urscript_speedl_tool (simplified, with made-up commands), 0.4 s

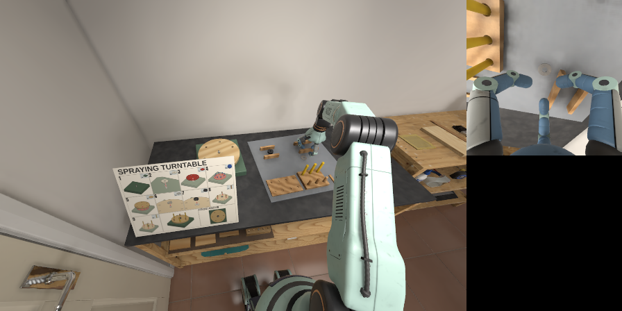R 412 618 593, 1 100 1, 4 -1 100, 42, tips 0 -29 133, 25 14 132, -25 14 132. Base. Camera 692, 0 74 67, 100 0 0

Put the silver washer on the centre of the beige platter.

speedl(in_tool([0.000, 0.000, 0.025, 0.01, 0.01, 0.00]), a=5)
rq_move(180)
set_thumb([0.000, 0.000, 0.000])
set_index([0.000, 0.000, 0.000])
set_middle([0.000, 0.000, 0.000])
set_base([0.000, 0.000, 0.000])
